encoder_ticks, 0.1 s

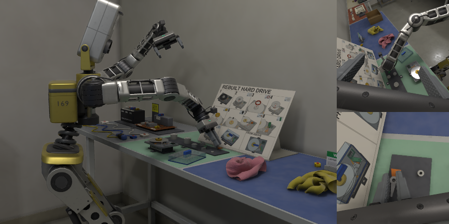R joints 93 -5 -121 51 -104 78 110, 612 -68 837, 40 -43 -81, -74 -67 -1, 14. L joints 103 47 -52 77 -50 92 -60, 450 171 1259, 9 -84 -53, -91 15 -39, 110. Torso joints 345. Base. Camera -43 -1687 1259, 25 96 -16, 97 -25 0
3107,1986,675,2627,869,2932,3303,14,3216,2588,1453,2921,1484,3099,1367,110,345,0,0,2048

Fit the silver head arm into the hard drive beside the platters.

3111,1987,677,2631,871,2935,3303,11,3216,2588,1453,2921,1485,3099,1367,110,345,0,0,2048
